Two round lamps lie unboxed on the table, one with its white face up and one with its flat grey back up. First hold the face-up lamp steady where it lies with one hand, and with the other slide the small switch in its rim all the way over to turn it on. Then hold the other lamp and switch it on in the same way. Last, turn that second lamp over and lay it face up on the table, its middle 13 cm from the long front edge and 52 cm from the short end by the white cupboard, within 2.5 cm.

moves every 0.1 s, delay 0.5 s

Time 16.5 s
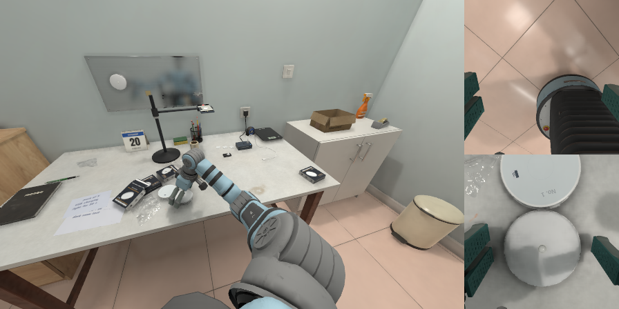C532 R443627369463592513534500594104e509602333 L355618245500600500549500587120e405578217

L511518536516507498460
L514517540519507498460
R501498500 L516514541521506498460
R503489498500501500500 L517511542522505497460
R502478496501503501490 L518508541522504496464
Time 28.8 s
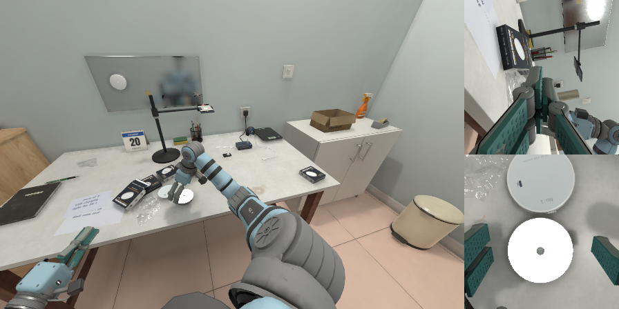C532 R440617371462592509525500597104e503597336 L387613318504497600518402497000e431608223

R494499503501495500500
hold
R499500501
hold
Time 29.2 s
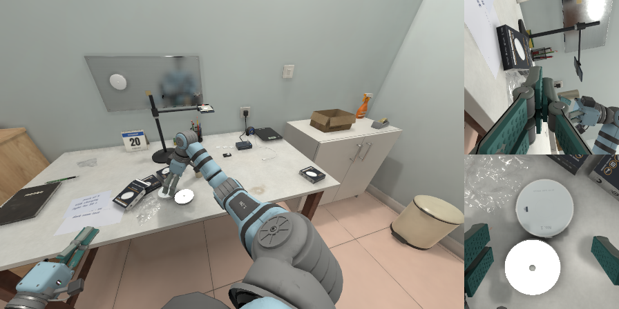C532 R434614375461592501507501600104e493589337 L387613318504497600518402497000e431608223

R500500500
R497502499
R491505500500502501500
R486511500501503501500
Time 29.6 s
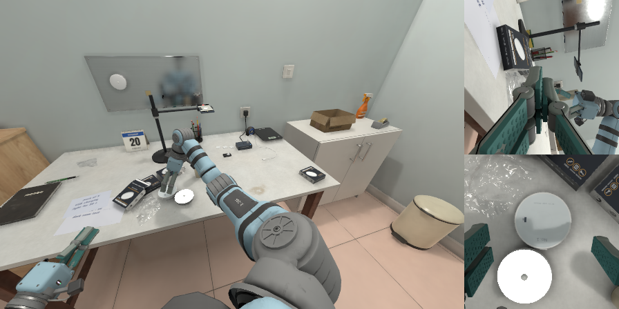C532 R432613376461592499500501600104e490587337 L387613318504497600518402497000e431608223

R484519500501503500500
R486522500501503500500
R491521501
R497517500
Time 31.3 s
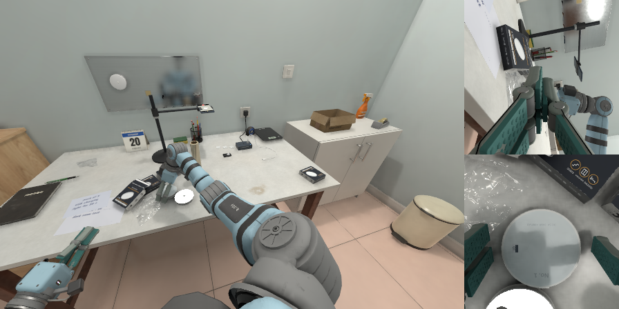C532 R424627376461592503505499600088e486591332 L387613318504497600518402497000e431608223

R495482500500501500490 L500498499499500500500
R491472496498506500500 L500497497498501500500
R486464488496516500500 L500496496497501500500
R482466481495523499500 L500495496496501500500
R482477477495525499500 L500496496496500500500
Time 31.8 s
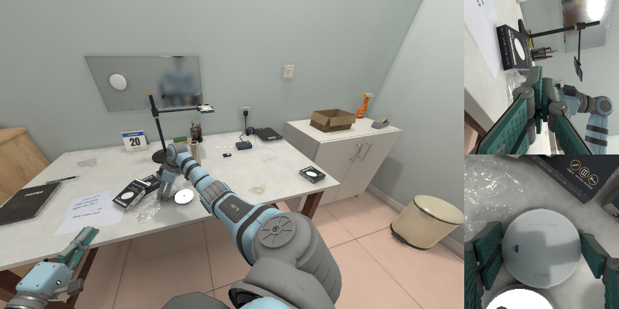C532 R423627376461592503505499600081e485590332 L387613318504497600518402497000e431608223

R482485477494526499500 L500496496496500500500
R483491477493527499500 L501496497496501500500
R483494477494527499500 L501496498496501500500
R482496477494527499500 L500496498496501500500
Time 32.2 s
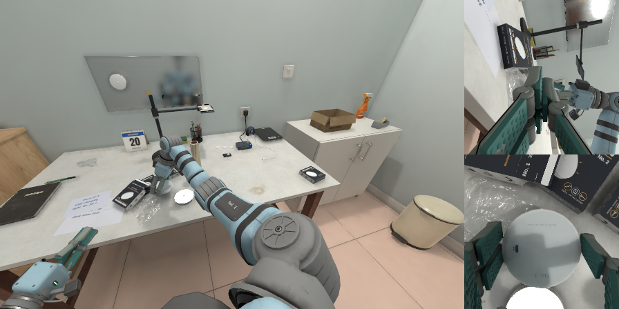C532 R417613372462592507527504596081e479586330 L387612317505502600518402501000e431608222

R482497477494527499500 L500496498496501500500
R483498478495527499500 L500496498496501500500
R483499478495527499500 L500496499496501500500
R482500476494528500500 L501496500496501500500
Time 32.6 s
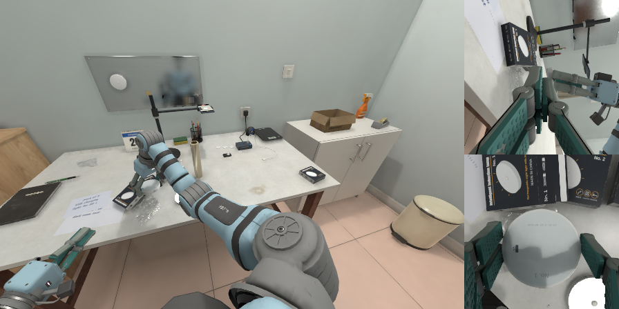C532 R410608362468594514564511576081e469585323 L387610315506509599518402508000e432609222

R481500476494527500500 L501497500496500500500
R480501475494527500500 L501497500496500500500
R481501475495524500500 L501497502496501500500
R482501476496519501500 L501497503496501500500
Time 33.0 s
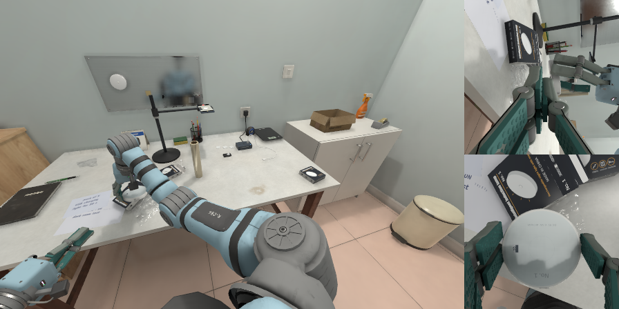C532 R402607352477596517590514542081e460580314 L387608315507515599518403514000e431608222

R485501479497513501500 L501497503496501500500
R489500484498507501500 L501498503
R493500490499503501500 L501499502499500500500
R497499496
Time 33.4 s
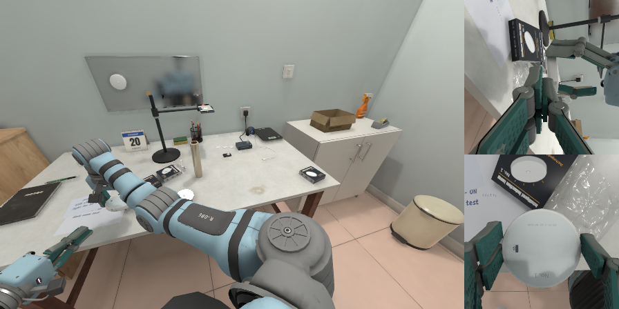C532 R395608343485597517599515506081e453571307 L387607315507520598518403519000e430606224

L500500500
R500500500500500500500
R500500500
hold
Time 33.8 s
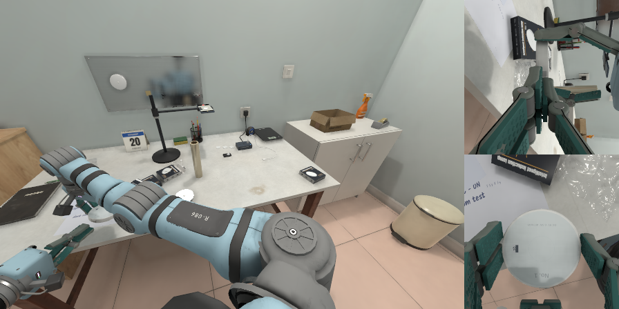C532 R389609334487598516598515487081e451564303 L388606316508525597518404523000e430605225

hold
L500500501
L500500503
L500500505
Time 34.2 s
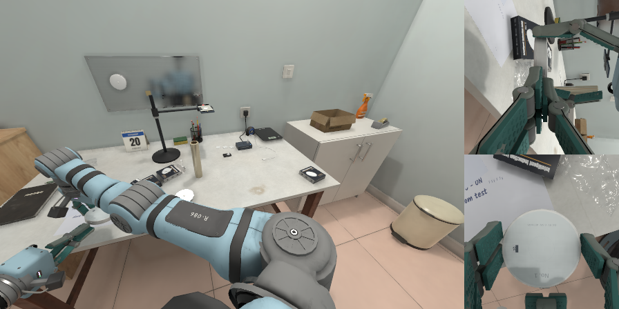C532 R388609334487598516598515487081e450564302 L388607316508525596518404523000e430605225

L501501505
L501501504
L501501504
L501500505
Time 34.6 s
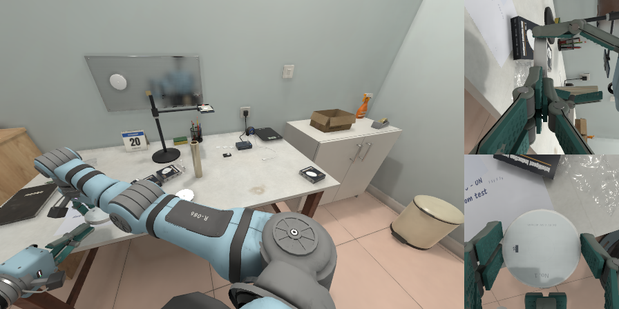C532 R388609334487598516598515487081e450564302 L387607317508525596518404523000e430604226

L501501505
R500499499 L500499499
hold
hold
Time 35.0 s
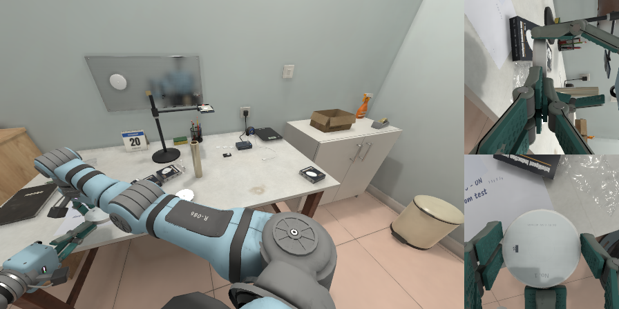C532 R388609334487598517598515487081e450564303 L388607319508525596518404523000e429603227

hold
hold
hold
L500500501
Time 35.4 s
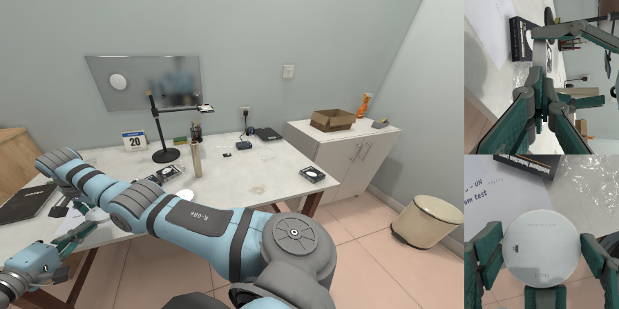C532 R388609334487598516598515487081e451563303 L388607319508525596518404523000e429603227

L499500502
L497500503
L495499502
L494499502
L495499501
L496499498
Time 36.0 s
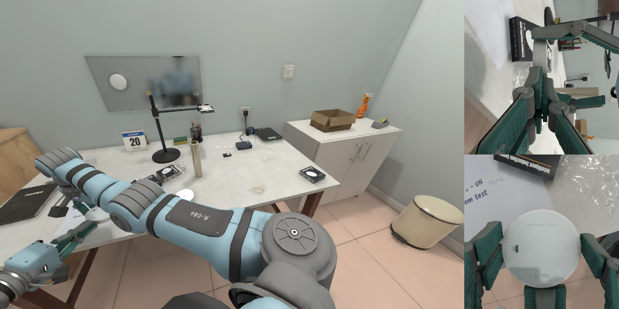C532 R388609334487598517598515487081e451563303 L387607320508525596518404523000e429602227

L498498495
L501499491
L504501489
hold
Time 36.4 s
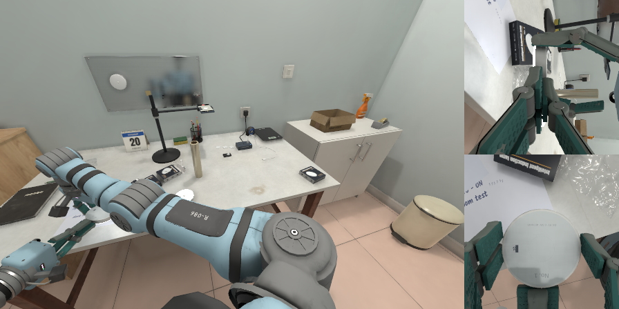C532 R388609334487598517598515487081e451563303 L385607320509525596518404523000e427600227

L502500498
R500500500
hold
L500500500500500500540
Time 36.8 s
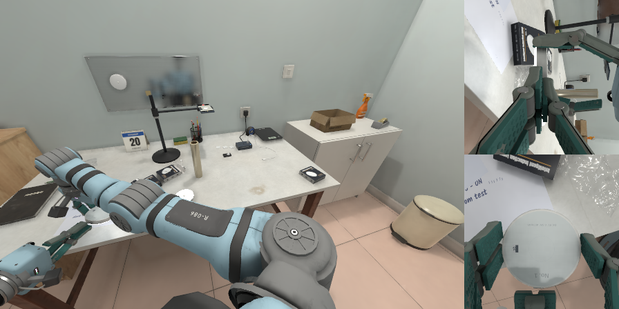C532 R388609334487598516598515487081e451563303 L385607316508525596518405524000e428603225

L500500500500500500540
L500500500500500500540
L500499500500500500535
hold
hold
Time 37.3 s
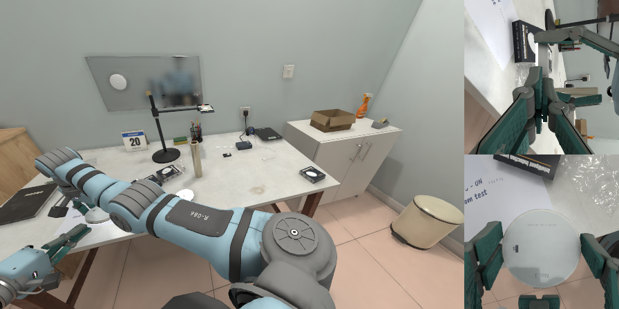C532 R388609334487598516598515487081e451563303 L386607316508525596518405523000e428604225

hold
L502501503
L503502508500501500500
L503503513
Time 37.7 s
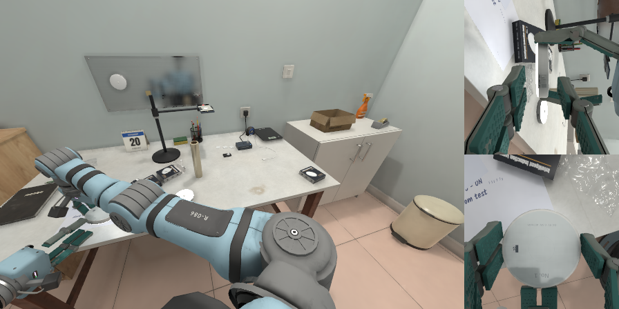C532 R388609334487598516598515487081e451563303 L385606316508525596518405523042e428603225

L502504516
L501503513
L501502508
L501501504
hold
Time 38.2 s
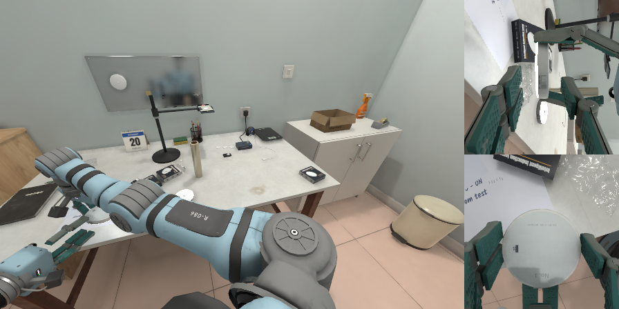C532 R388609334487598516598515487081e450563303 L386607319509525596518404523042e428601227

hold
L500500500500500500467
hold
hold
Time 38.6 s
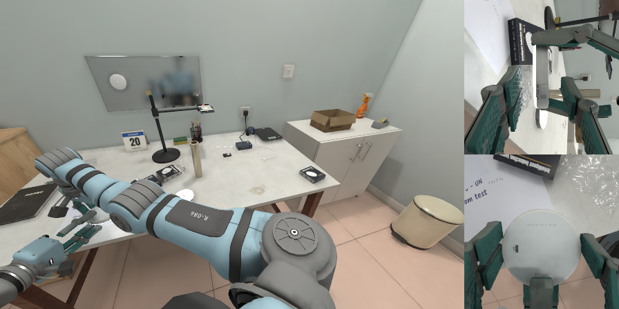C532 R388609334487598516598515487081e451563303 L387608324509525596518404523042e427598229

hold
hold
hold
hold
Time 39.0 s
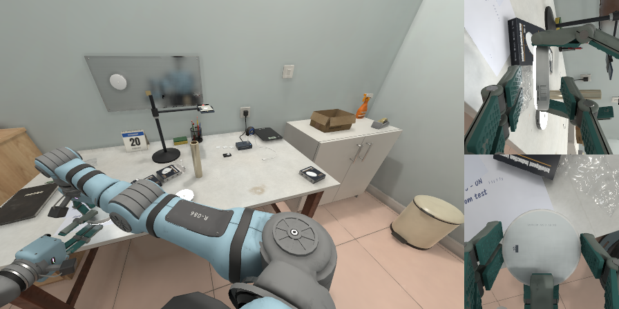C532 R388609334487598516598515487081e451563303 L387609324509525596518404523025e427598229

hold
R500500500500500500525
hold
hold
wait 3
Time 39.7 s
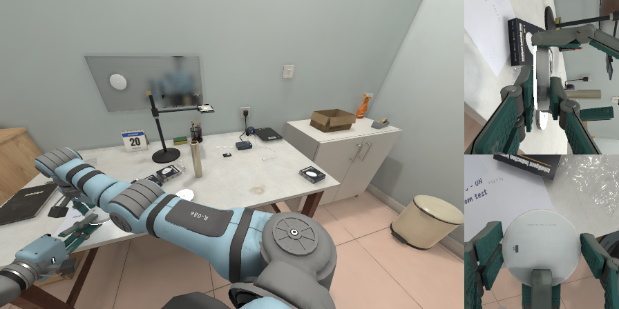C532 R388609334487598516598515487085e450563303 L387609324509525596518404523015e427598229

L500499500500501506500
R501499499 L500499500501504516500
R501498499501500500500 L500500499503508530500
R500498500 L500500499504511543500
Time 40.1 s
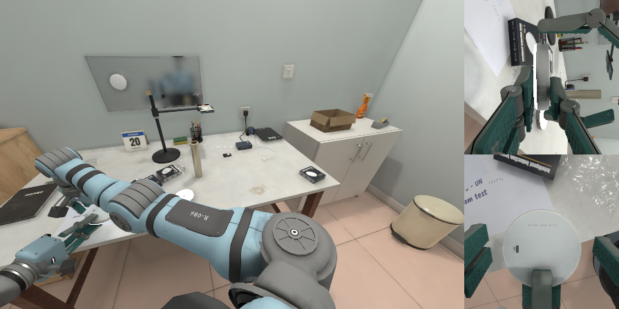C532 R388609334487598516598515487106e451563303 L387609324509525596518404523015e427598229

R500499500501500500500 L500499500505513550500
R500499500 L500499500505514552500
R500499500 L500500500505514553500
L500500500505513552500
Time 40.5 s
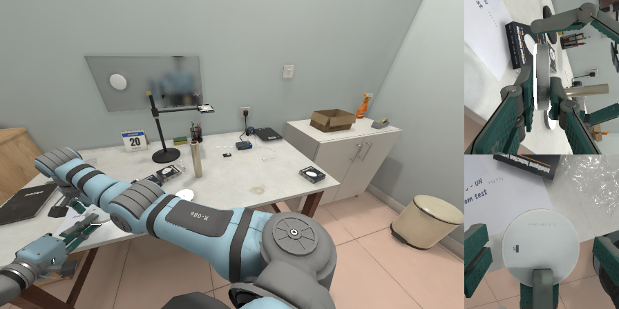C532 R388608334487598517598515487106e450564302 L387609324509525596543412519015e427598229

L500500500505513553500
L501499500505513553500
L501499500505514553500
L500500500504514553500
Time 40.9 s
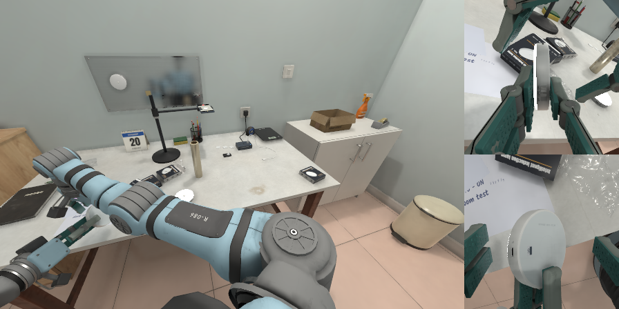C532 R388608334487598518598515488106e450564302 L387609324509525596595468499015e427598229

L500500499505513553500
L500500499505513552500
L500499500505514552500
L500499500505514553500
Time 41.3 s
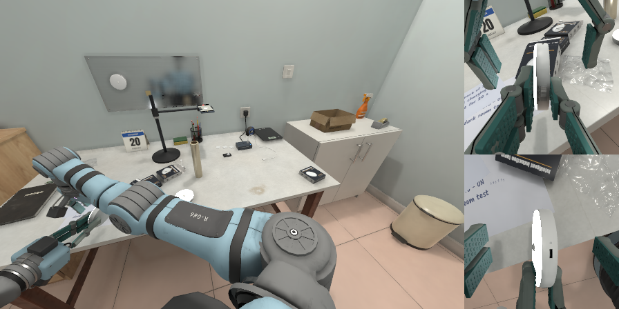C532 R388608334487598518598515488106e450564302 L387608324509525597580556478015e427598229

L500500500504511542500
L500500500502505519500
hold
hold
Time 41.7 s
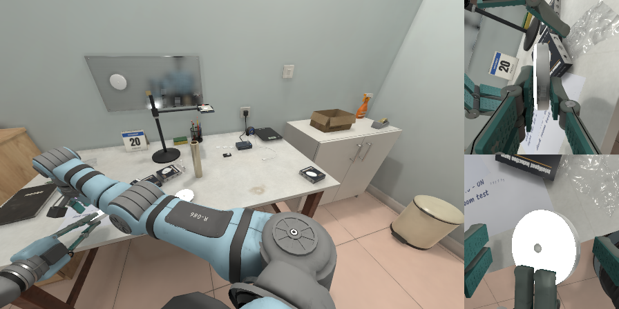C532 R388608334487598518598515488106e450564302 L387608324509524597521594474015e427598229

R501500500500500500469
hold
hold
hold
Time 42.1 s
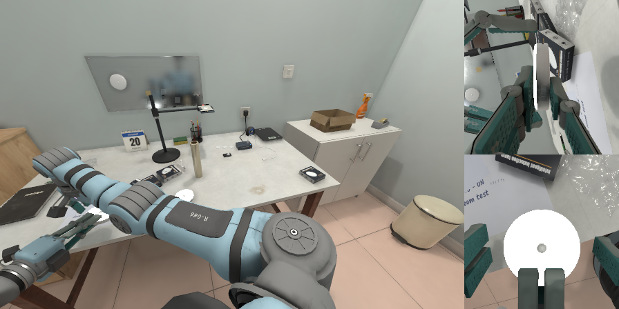C532 R388608334487598518598515488106e450564302 L387608324510524597482596478015e427598229

hold
hold
hold
R500499500500500500490
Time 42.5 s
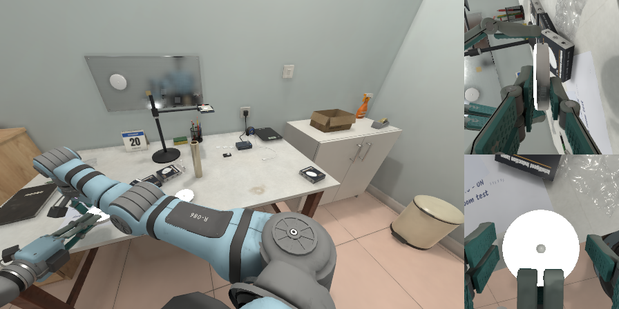C532 R388608334487598518598515488081e450565302 L387609324510525596482596477015e427598229

hold
hold
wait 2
L501500500500500500534
hold
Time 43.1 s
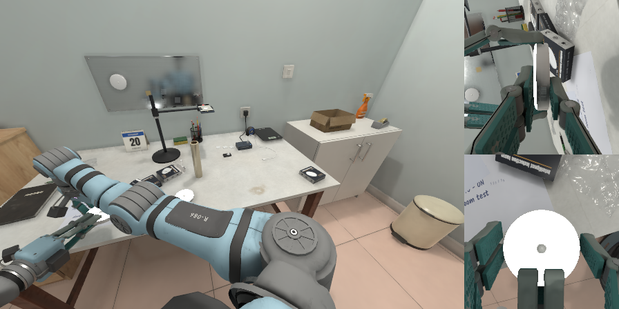C532 R388608334487598518598515488081e450564302 L387608324510524596482596477015e427598229

hold
hold
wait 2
L499498492
L498495479
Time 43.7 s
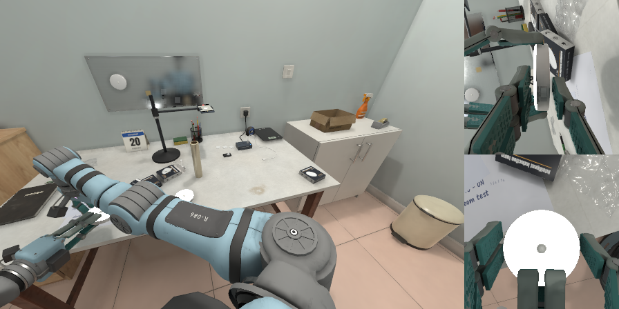C532 R388608334487598518598515488081e450564302 L387608324510524596482596477048e427598229

R505500505501500501500 L497492470
R513499514502501502500 L497492468
R520500522504501505500 L498493475
R528500526508502509500 L499495484
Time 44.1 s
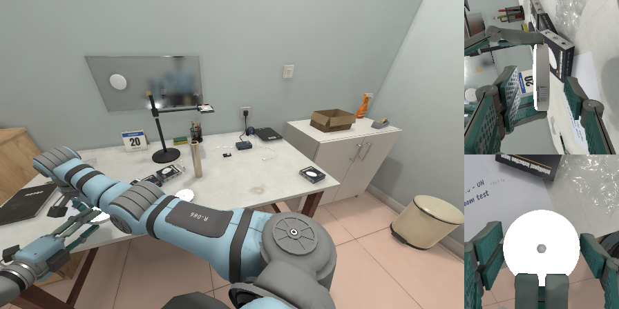C532 R388608334487598518598515488081e450564302 L387608324510524596482596477049e427599228

R532500527511502512500 L500497490
R538501529514503513500 L501498494
R544501531516505512500 L500499497
R549501532516505508500
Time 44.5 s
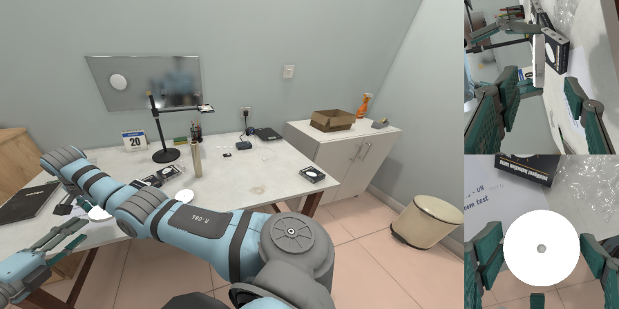C532 R392607338484597520597519487081e454576305 L385605311509525596482596477049e428606222

R553501532514506503500
R556501531512507499500
R556501529510507496500
R557502528509507494500
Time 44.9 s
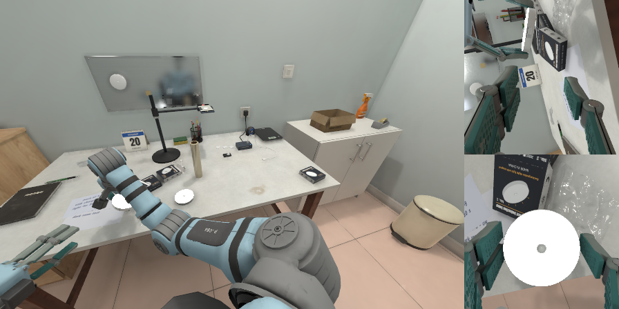C532 R407607350465586538590541490081e469601308 L385604307510524596482596477049e428608220

R558502527508507493500
R559503526507508492500
R559504524506508490500
R560506523502507489500
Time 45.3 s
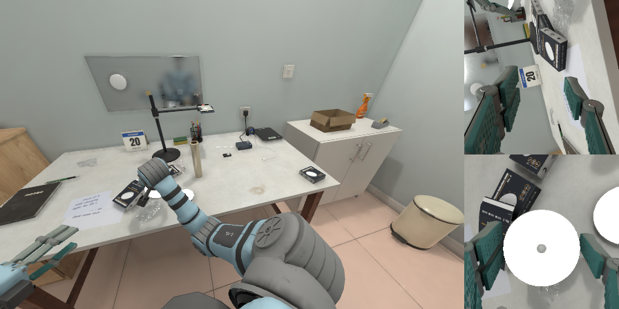C532 R431607364464574557587548492081e489611317 L385604307510524596482596478049e428607219

R560507522498506488500
R559510519491505486500
R558514517483505484500
R550515513478504486500
